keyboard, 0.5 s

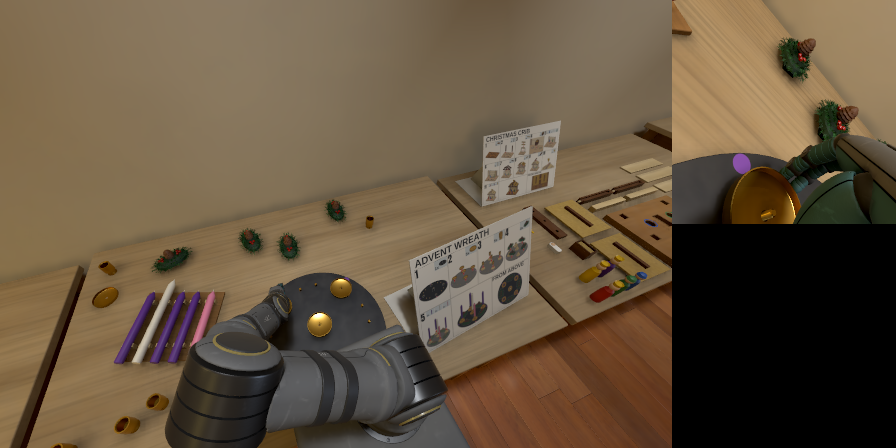R -164 731 331, 6 100 2, -20 0 98, 68, tips 14 -1 105, 17 80 106, 3 78 105. Base. Head -22 48. Camera 765, 0 74 67, 100 0 0

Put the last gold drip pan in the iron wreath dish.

> a1 r5 w1 z11 thumb -1 -3 0 index 0 4 0 middle 0 5 0
